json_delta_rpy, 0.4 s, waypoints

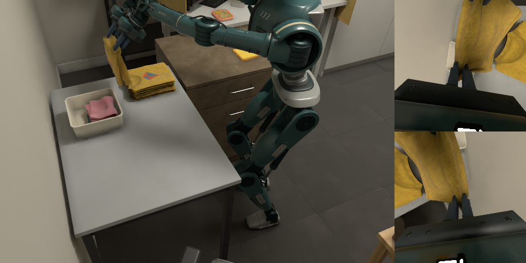R 723 -184 254, 65 21 -73, 69 23 68, 9. L 682 -67 256, 65 21 -73, -69 -23 -68, 9. Base. Camera 445 1241 988, -5 -73 -68, -100 7 0

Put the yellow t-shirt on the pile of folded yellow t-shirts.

{"right": {"position": {"x": 1.3, "y": 5.2, "z": -47.8}, "rotation": {"roll": 1.4, "pitch": -4.6, "yaw": 0.2}, "grip": 0.05}, "left": {"position": {"x": 2.2, "y": 5.3, "z": -47.4}, "rotation": {"roll": 1.1, "pitch": -4.3, "yaw": -0.1}, "grip": 0.05}, "base": {"forward": -0.1, "left": -0.1, "turn_left": 0.0}}
